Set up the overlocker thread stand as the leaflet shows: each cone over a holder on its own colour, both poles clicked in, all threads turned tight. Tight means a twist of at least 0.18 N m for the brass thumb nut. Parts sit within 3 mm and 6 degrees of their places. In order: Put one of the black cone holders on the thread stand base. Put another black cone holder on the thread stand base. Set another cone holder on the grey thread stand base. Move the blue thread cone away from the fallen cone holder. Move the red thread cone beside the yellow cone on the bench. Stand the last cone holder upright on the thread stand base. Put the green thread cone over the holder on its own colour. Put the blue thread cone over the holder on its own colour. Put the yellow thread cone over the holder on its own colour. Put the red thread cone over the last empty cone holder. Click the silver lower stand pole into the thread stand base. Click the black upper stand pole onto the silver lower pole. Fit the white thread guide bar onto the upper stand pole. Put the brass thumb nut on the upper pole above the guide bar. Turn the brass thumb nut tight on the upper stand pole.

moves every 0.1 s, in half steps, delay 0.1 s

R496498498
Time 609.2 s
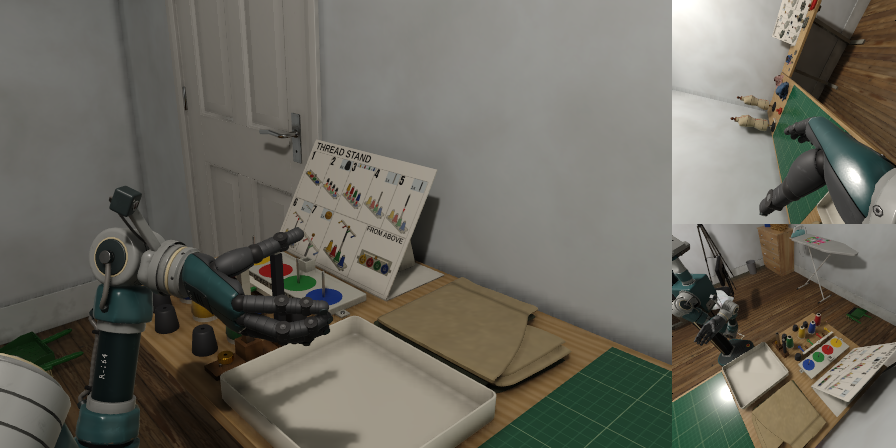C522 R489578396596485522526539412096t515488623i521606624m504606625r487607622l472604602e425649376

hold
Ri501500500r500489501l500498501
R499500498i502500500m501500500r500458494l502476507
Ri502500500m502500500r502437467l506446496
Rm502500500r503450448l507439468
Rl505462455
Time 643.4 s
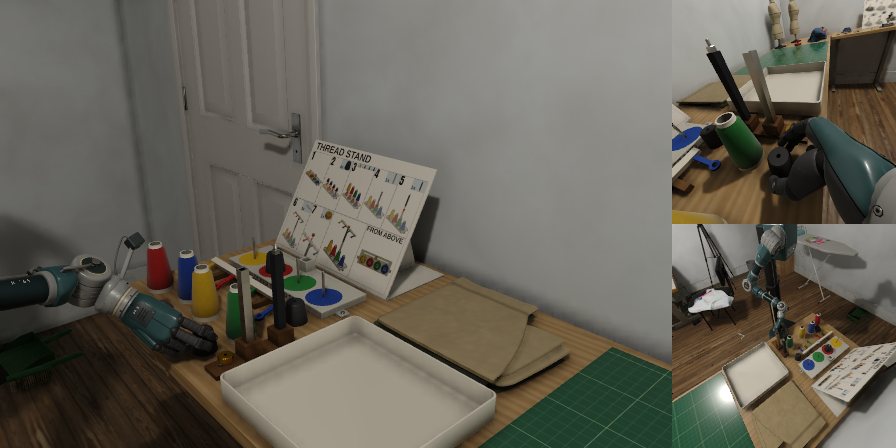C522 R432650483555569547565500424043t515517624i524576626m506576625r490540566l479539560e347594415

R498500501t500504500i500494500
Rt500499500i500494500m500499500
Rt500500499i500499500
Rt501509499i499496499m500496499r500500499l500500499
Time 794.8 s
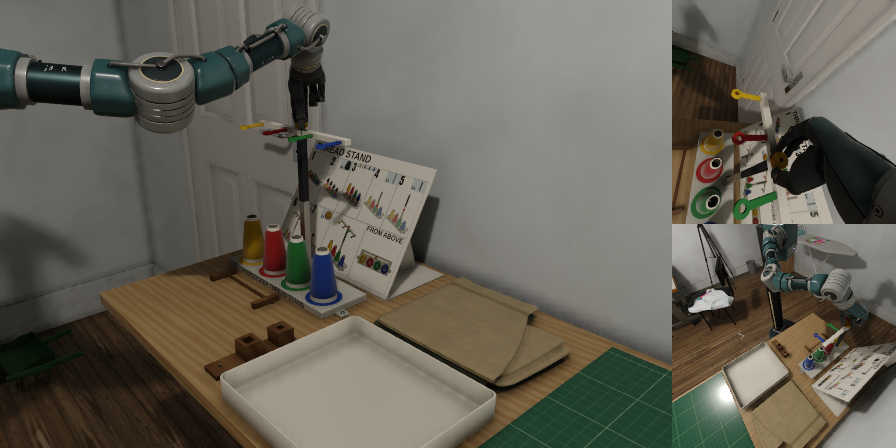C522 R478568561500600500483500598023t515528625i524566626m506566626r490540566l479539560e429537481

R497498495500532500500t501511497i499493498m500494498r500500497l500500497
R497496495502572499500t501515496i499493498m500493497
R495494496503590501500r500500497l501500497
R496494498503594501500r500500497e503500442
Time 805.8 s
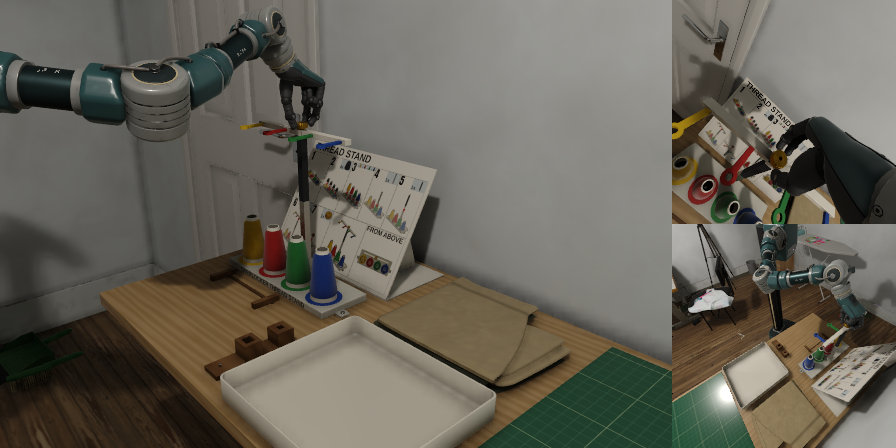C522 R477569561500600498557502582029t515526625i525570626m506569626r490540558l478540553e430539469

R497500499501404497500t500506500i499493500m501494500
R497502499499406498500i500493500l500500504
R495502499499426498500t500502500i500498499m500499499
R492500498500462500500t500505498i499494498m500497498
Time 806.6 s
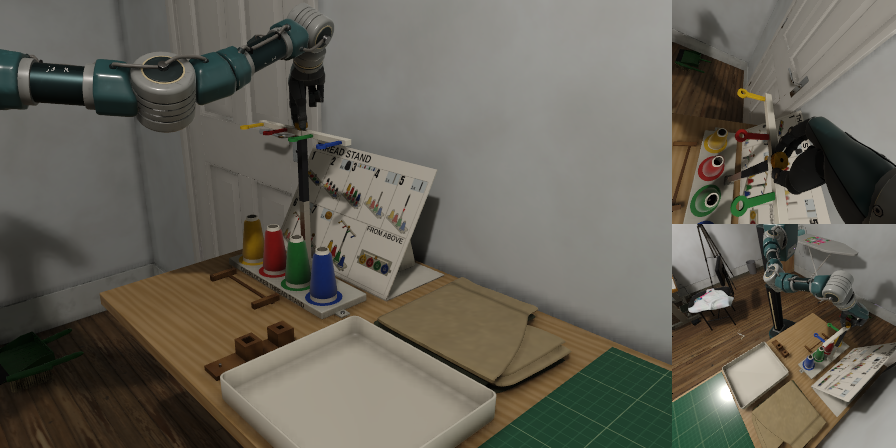C522 R477569561500600499491501600021t514529625i524565626m507566625r490540564l479539558e430539479

R495494499503598501500t503514496i499491498m499492497
R496494500503600501500r500500497l500500498
R496494500503602501500r500500497l500500498
R496494500501606502500i498491497l500500498
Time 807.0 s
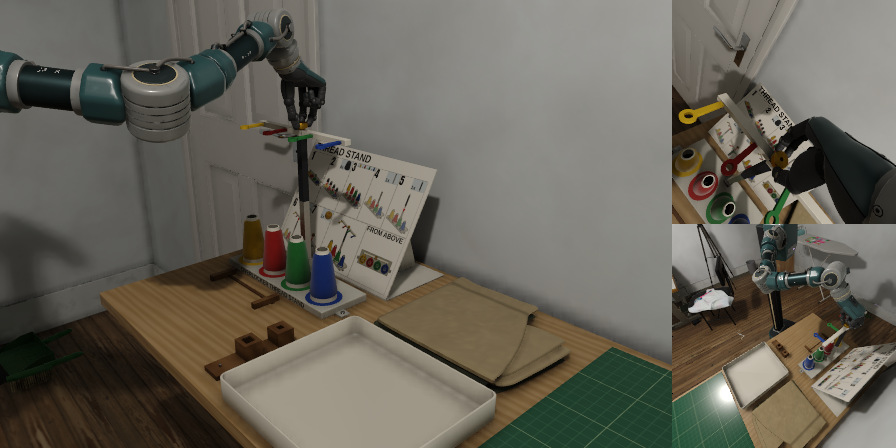C522 R477569561500600499558501581020t514530624i525565626m506566625r491540561l479540555e430539468

R496496500501610502500r499501497l500501498
R496496498501614502500
R496496498501614502500
R495496496501586502500t506514496m500492497r500501499l500501499
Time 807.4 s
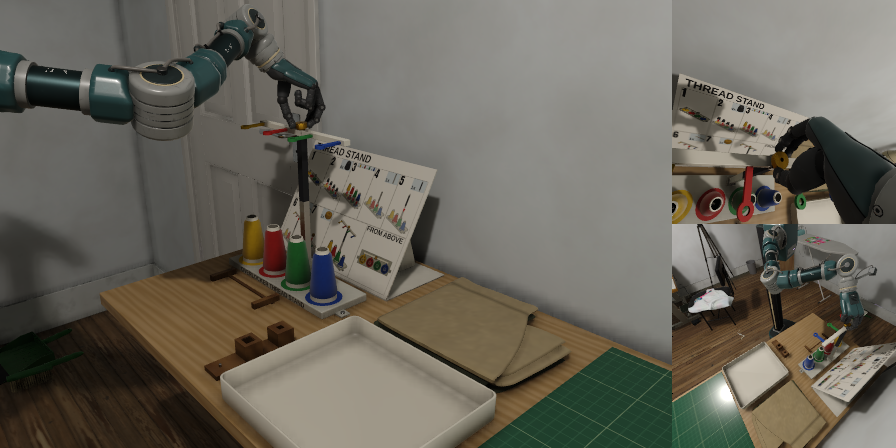C522 R477569562500600500599500516020t512530624i525564625m506566625r490541557l479541552e429541480

R495496496500540500500
Rt510514496i497492498r500502499l500501499
hold
hold
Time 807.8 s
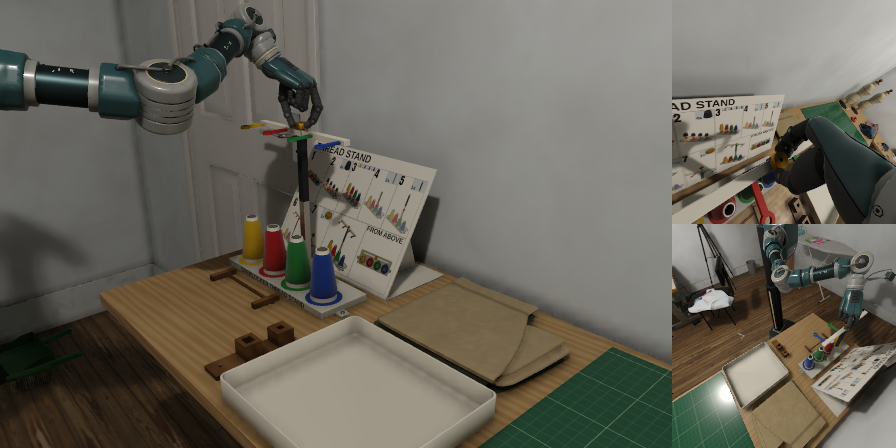C522 R477568562500600500597500477019t511530624i525564625m506565625r490542556l478542551e427541490

R495498499500498500500t503507499i499495499m500498500
R494498501500492500500t497500500i501499500m500502501r500499500
R496498500500462500500t497499500i501500500m500503501
R497498499499422498500t498499499i500500499m500504500
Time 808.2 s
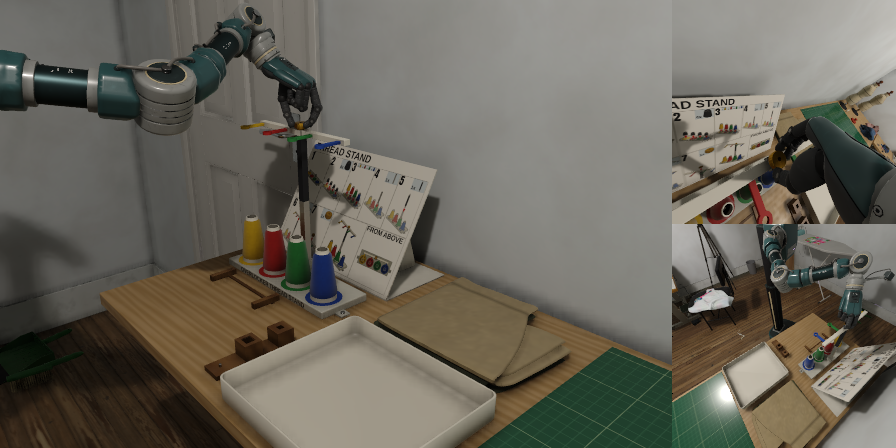C522 R477568561500600500598500480021t513529625i525566626m506564625r490542556l478542551e427541489

R496498498499398498500t499498499i500501499m500503500e515496415
R496498498499390498500t500497500i500502500m500504500
R496498500501392497500t500497500i500503500m500502500
R497496502501396497500
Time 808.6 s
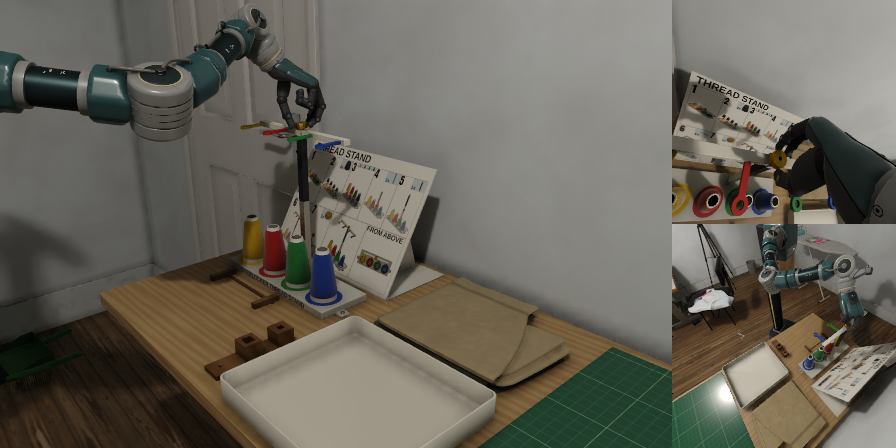C522 R477569561500600498590501544026t511527624i526569626m506568625r490542556l478542551e430541474

R498498501501400497500i500501499
R499500498501402497500t500499500r500500501l500500501
R497500499499402498500t504501501i498498500r500498510l501497509
R497500499499404498500t505506499i498496499m500497499r500499509l501497508
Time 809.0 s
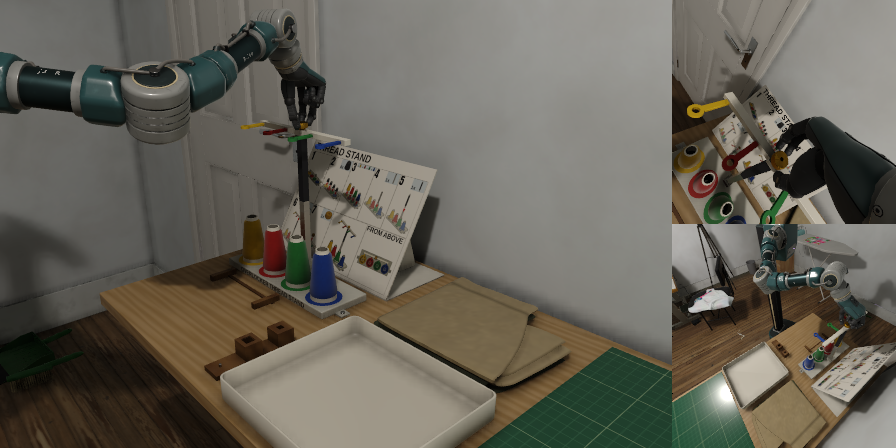C522 R477569561500600499536501593030t511525624i525570625m506569625r490542556l478542551e430540470

R496500500499406498500t504501500i499498500m500499500r500499507
R493500500499434498500t501499500
Rr500500501
R494498494499494498500
